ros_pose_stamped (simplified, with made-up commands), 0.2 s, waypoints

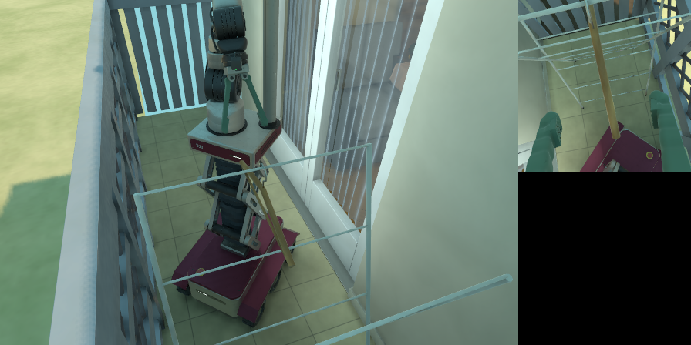R 353 257 1319, 30 29 -91, 70 -71 0, 96. Camera 1047 639 1807, -69 -34 -64, -44 90 0
pose: {position: {x: 0.3525, y: 0.2568, z: 1.3190}, orientation: {x: -0.903, y: -0.372, z: -0.198, w: 0.082}}
gripper: {position: 0.0959}

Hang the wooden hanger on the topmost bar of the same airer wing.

pose: {position: {x: 0.3521, y: 0.2555, z: 1.3227}, orientation: {x: -0.904, y: -0.372, z: -0.197, w: 0.081}}
